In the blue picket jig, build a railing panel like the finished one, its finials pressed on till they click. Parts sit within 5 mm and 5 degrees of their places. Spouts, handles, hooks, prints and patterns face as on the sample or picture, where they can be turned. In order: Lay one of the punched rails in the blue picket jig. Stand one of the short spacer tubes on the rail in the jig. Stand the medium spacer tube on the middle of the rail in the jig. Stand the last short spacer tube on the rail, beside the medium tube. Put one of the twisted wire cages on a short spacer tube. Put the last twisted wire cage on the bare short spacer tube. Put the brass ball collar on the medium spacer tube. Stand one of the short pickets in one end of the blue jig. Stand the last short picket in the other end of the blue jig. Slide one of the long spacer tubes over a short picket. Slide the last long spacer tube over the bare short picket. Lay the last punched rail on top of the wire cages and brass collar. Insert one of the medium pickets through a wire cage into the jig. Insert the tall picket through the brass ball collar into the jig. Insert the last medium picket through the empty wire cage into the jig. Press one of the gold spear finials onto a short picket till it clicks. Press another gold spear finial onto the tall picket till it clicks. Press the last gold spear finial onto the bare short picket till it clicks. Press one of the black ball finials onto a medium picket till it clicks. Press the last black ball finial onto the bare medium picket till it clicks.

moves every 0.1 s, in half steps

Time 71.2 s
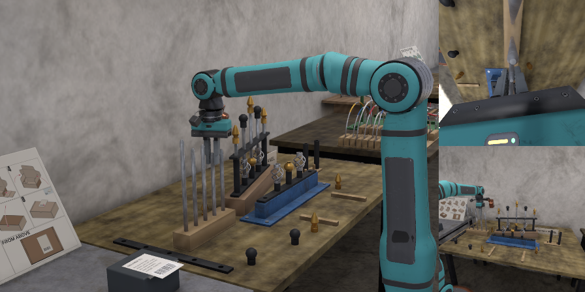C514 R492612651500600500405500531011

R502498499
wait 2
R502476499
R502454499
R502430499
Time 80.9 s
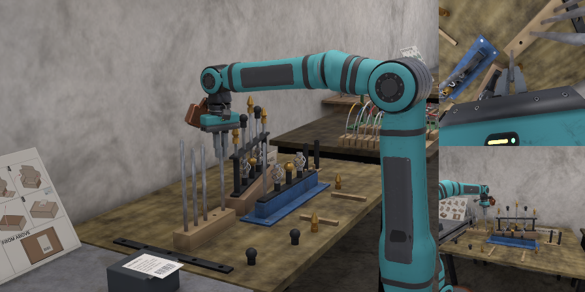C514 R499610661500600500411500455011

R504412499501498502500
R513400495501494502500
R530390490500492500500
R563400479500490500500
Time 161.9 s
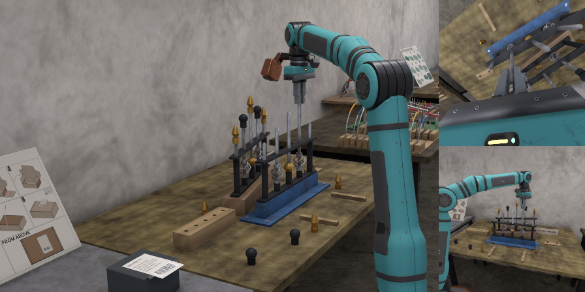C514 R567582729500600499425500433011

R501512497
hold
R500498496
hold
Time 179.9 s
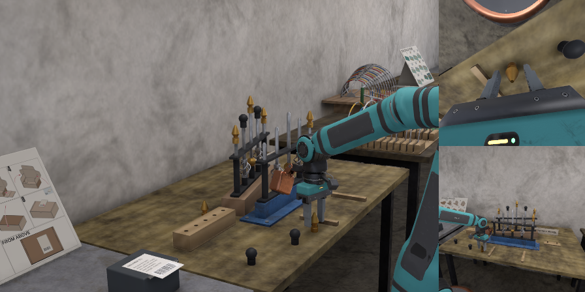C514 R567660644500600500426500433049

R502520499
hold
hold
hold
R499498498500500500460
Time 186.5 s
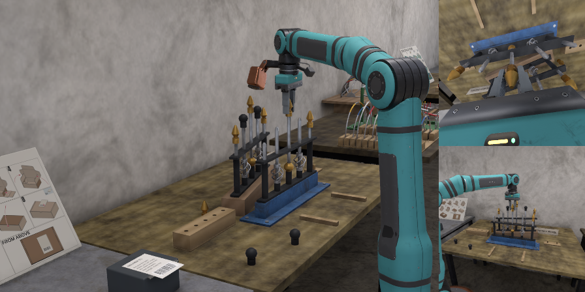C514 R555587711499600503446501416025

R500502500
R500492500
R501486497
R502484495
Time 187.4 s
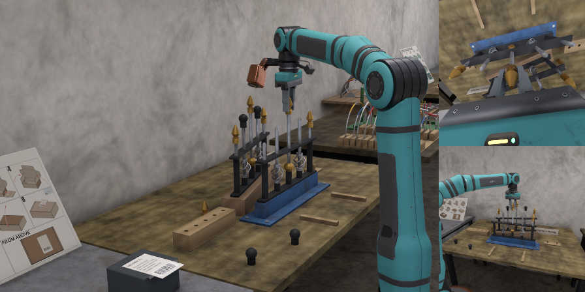C514 R555585712499600502446501416025

R501506497
R501508497
R499504496500500500516
hold
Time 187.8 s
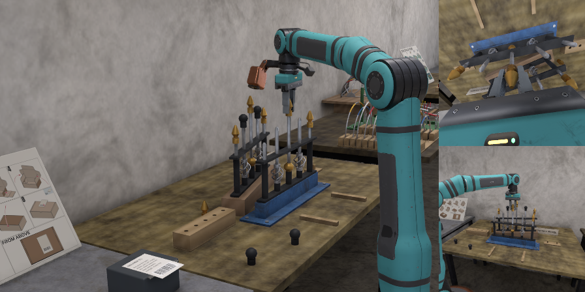C514 R556586712499600502446501416025

hold
R501498497
R501494497
R501474497
R501446497
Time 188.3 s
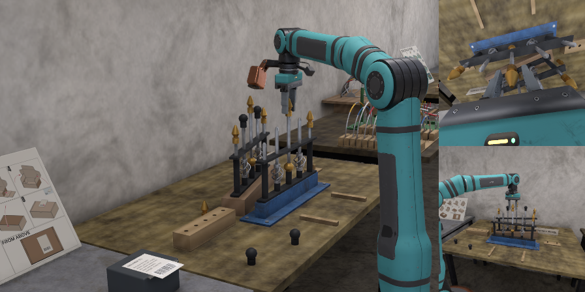C514 R556586712499600502446501416041

R499410496
R493386492
R467386481
R435406467499500498508
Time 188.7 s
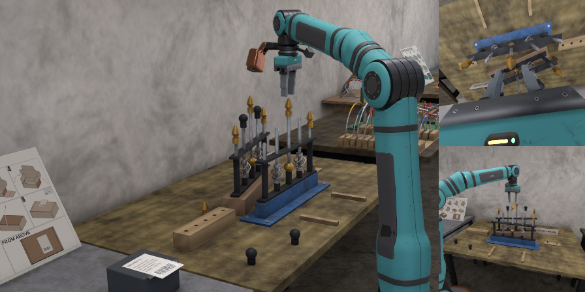C514 R554569711498600502446501416041

R404454454
R386498446
R378530443
R378540441
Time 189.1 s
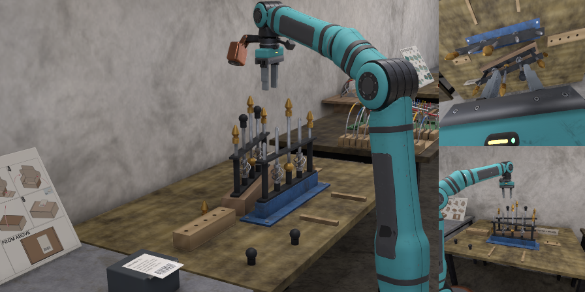C514 R537566703500600502446501416049

R378544441
R378546441
R378550441498500501500
R378554443
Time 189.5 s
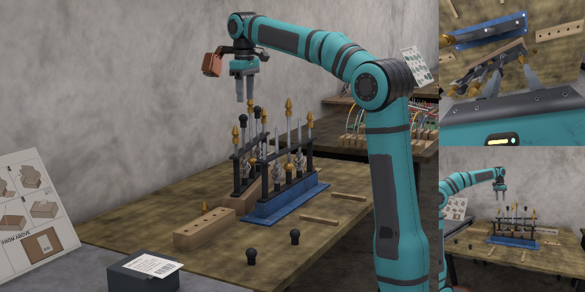C514 R519573695500600502446501416049

R384564445
R391574448
R402588453
R412598457
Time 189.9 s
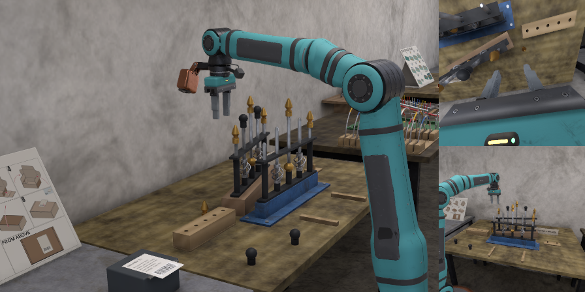C514 R498586685500600501446501416049

R426612465
R439620470
R454630477
R467634483498500501500
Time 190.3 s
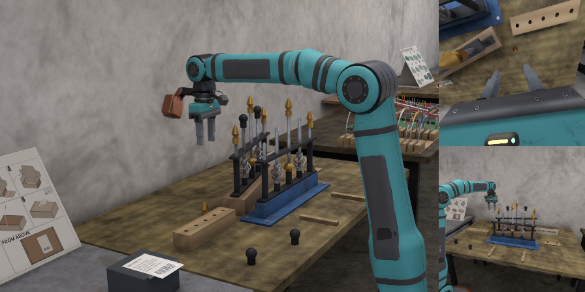C514 R486606680500600501446501416049

R481638490
R491638495
R499634496
R501624497
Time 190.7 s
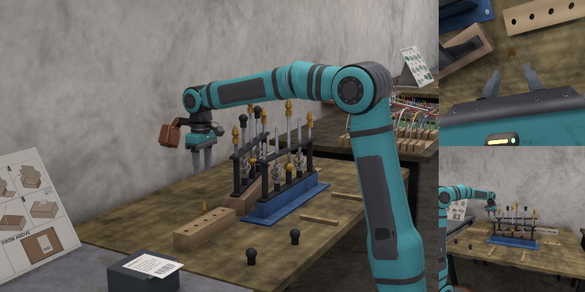C514 R483629679500600500446500416049

R501600497
R502574499
R502542499
R502520499
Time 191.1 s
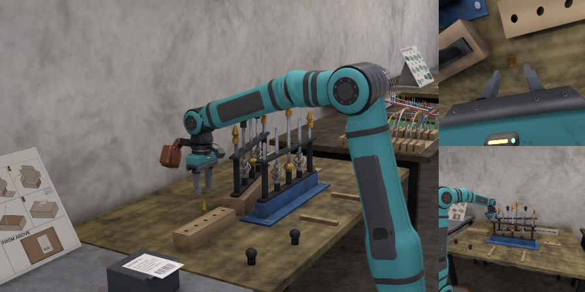C514 R483644679500600500446500416049

hold
hold
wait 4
R503498501
hold
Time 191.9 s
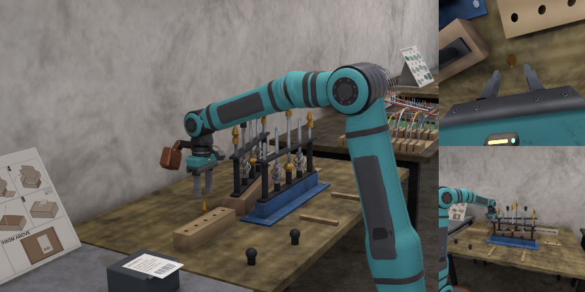C514 R483645679500600500446500416049

hold
hold
hold
R503518497
R503540497
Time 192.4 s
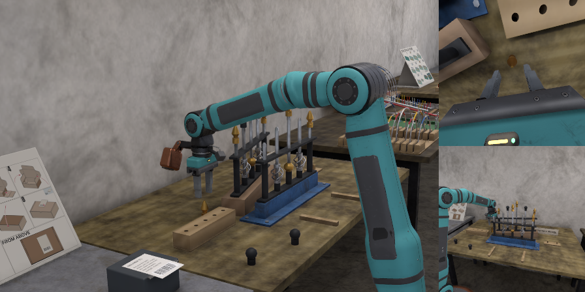C514 R484647679500600500446500416049

R503562497
R502568499
R502564499
R502556499
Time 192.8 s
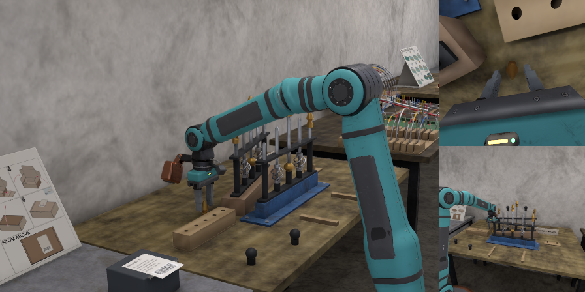C514 R484658679500600500446500416049

R502536499
R503520497
hold
hold
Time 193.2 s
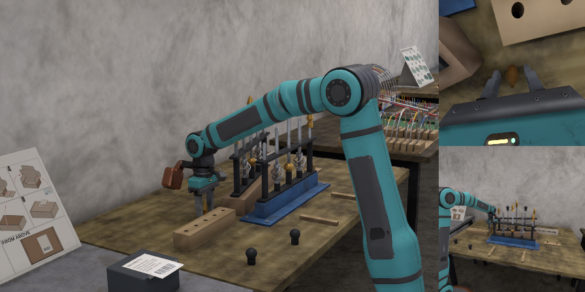C514 R484662679500600500446500416049

R500496500
R500496500500500500460
R500496500500500500460
R502498499500500500460
R502498499500500500474
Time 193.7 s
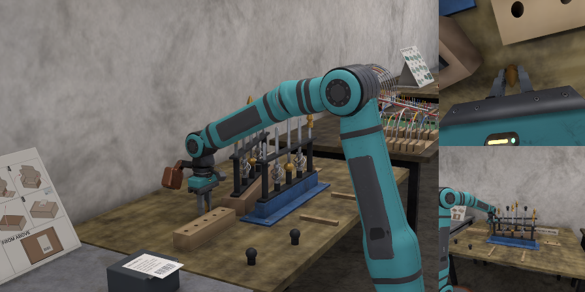C514 R484662679500600500446500416025

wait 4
R502476499
R502450499
R502412499
R502388499
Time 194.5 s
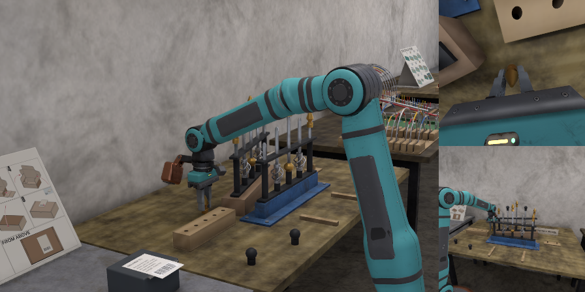C514 R484656679500600500446500416025

R504370499
R510366498
R518364497
R529364497501500502500
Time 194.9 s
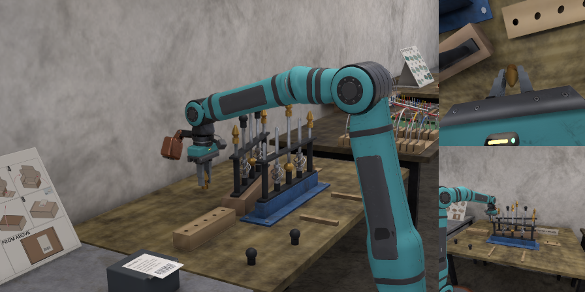C514 R485637679500600500446500416025

R540368497
R550370495
R562378495
R573384495
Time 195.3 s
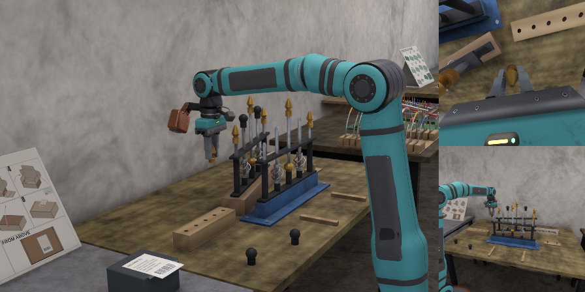C514 R492612678499600500446500416025

R586392494
R594400493
R603408494
R607414492502500499500
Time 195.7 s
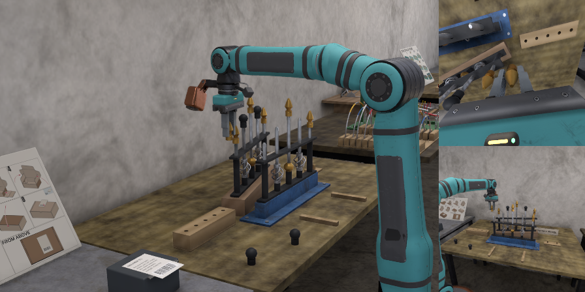C514 R505597678499600500446500416025

R613422492
R613434492
R602472492500500500500
R583514493
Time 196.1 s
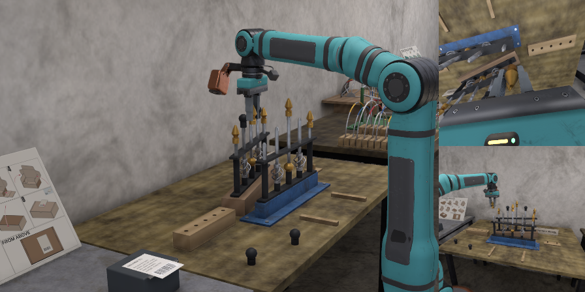C514 R526584676498600501446500416025

R554542496
R527544498
R510530498
R501518497
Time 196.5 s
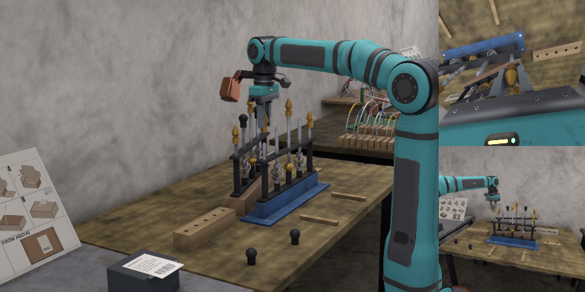C514 R533591676499600501446500416025

hold
R501500497501500502500
hold
hold
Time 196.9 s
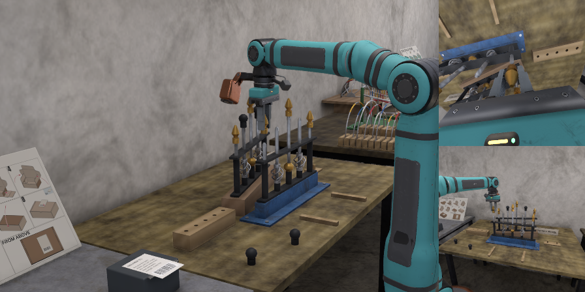C514 R532592676498600501446500416025

hold
hold
R499516498
R499532498
R499544498
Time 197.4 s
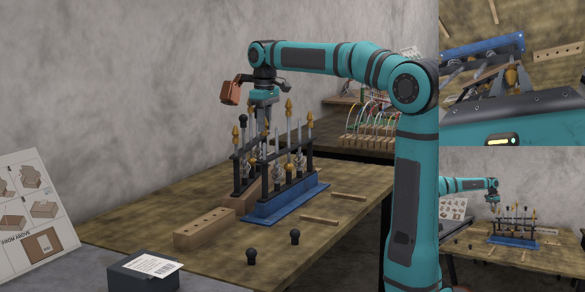C514 R532595676498600501446500416025

R500540500
R501536497
R502532499
R501532497
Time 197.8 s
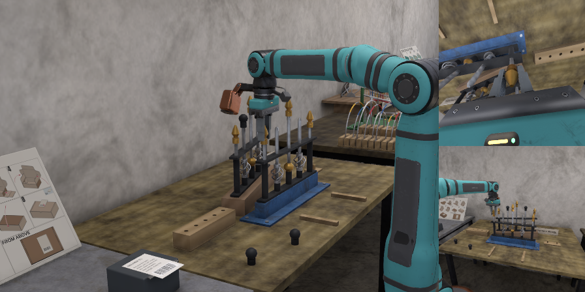C514 R532601676498600501446500416025

R501530497
R499526498
R500532500
R500536500
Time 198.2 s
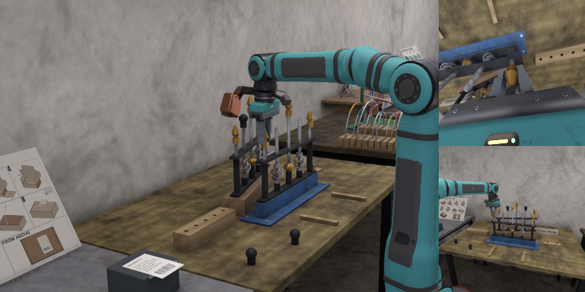C514 R532603676498600502446500416025

R500536500
hold
R500530500
R500516500
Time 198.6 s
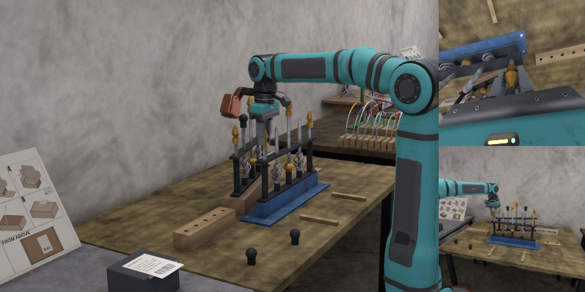C514 R532604676497600502446500416025

R500502500
R502492499
R501486497
R503484497
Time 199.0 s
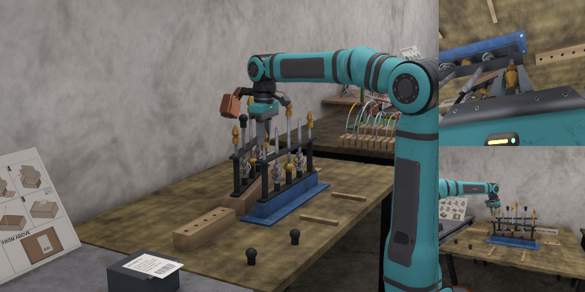C514 R532604676498600501446500416025

R503484497
hold
R501492497
hold
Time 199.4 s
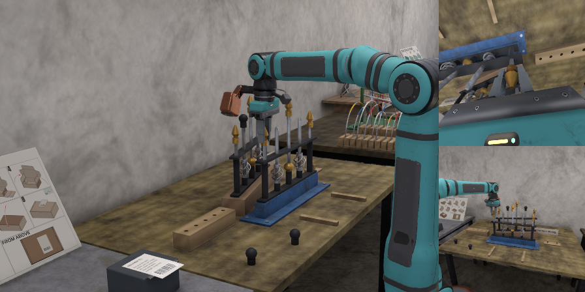C514 R532602676498600501446500416025

hold
hold
R502502499
R502508499
R502510499
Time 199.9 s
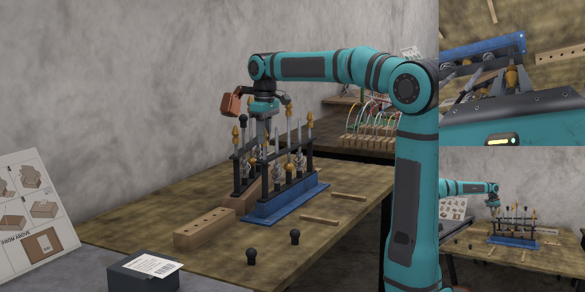C514 R532603676498600501446500416025

R501506497500500500516
hold
hold
hold
R501494497
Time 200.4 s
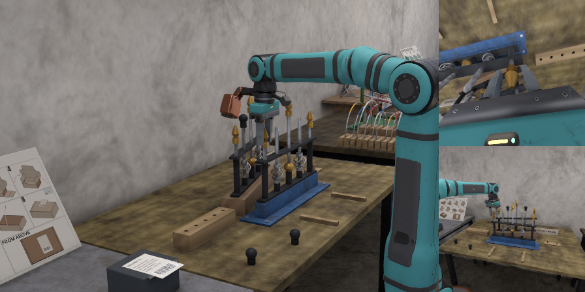C514 R532604676498600501446500416041

R501474497
R501448497
R501414497
R499392492
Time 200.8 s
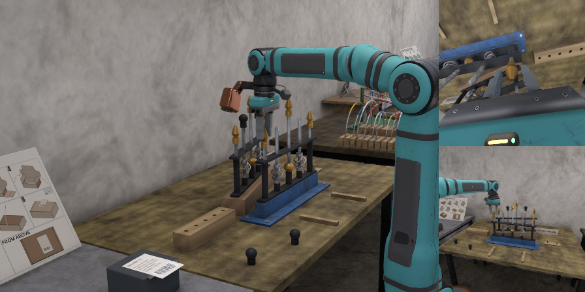C514 R532597676498600501446500416041

R495394465
R489418433499500498513
R483472403
R482520389
